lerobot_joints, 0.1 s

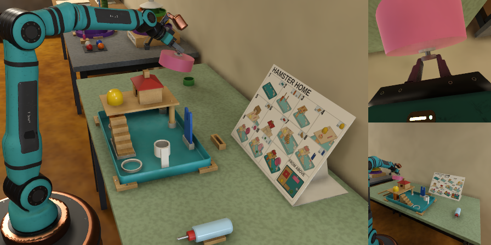R joints -10 5 97 -28 34 39, 864 77 178, 73 -14 -67, 21 98 2, 35. Base. Camera -215 -1269 739, 56 68 -48, 77 -64 0
{"j1.pos": -9.6, "j2.pos": 5.4, "j3.pos": 97.4, "j4.pos": -27.9, "j5.pos": 33.9, "j6.pos": 39.2, "grip.pos": 31, "forward.pos": 0.0, "left.pos": 0.0, "turn_left.pos": 0.0}

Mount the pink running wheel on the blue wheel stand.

{"j1.pos": -4.2, "j2.pos": 3.1, "j3.pos": 95.1, "j4.pos": -13.8, "j5.pos": 45.3, "j6.pos": 24.1, "grip.pos": 21, "forward.pos": -0.3, "left.pos": 0.0, "turn_left.pos": 0.0}
